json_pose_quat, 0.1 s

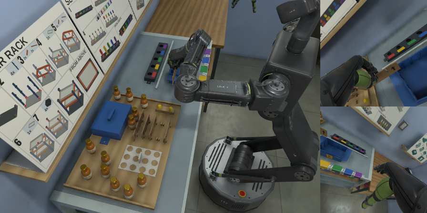R 314 -374 1167, 0 0 -100, 100 0 0, 96, tips 15 -12 123, 21 106 124, 4 106 125, -13 107 122, -28 104 102. L 504 74 1000, 5 1 -100, -96 -26 -5, 0, tips 15 -39 124, 24 -53 126, 6 -53 126, -10 -42 58, -21 -41 53. Base. Camera 112 956 1778, 32 -58 -75, -88 -48 0
{"right": {"position": [0.314, -0.374, 1.167], "rotation": [0.001, -0.707, -0.707, 0.000], "gripper": 0.096, "thumb": [0.015, -0.012, 0.123], "index": [0.021, 0.106, 0.124], "middle": [0.004, 0.106, 0.125], "ring": [-0.013, 0.107, 0.122], "little": [-0.028, 0.104, 0.102]}, "left": {"position": [0.504, 0.074, 1.000], "rotation": [0.018, -0.794, 0.607, -0.017], "gripper": 0.000, "thumb": [0.015, -0.039, 0.124], "index": [0.024, -0.053, 0.126], "middle": [0.006, -0.053, 0.126], "ring": [-0.010, -0.042, 0.058], "little": [-0.021, -0.041, 0.053]}, "base": [0.000, 0.000, 0.000]}

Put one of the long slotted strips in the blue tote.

{"left": {"position": [0.516, 0.023, 0.999], "rotation": [0.013, -0.794, 0.607, -0.018], "thumb": [0.016, -0.045, 0.122], "index": [0.023, -0.050, 0.125], "middle": [0.006, -0.050, 0.124]}}
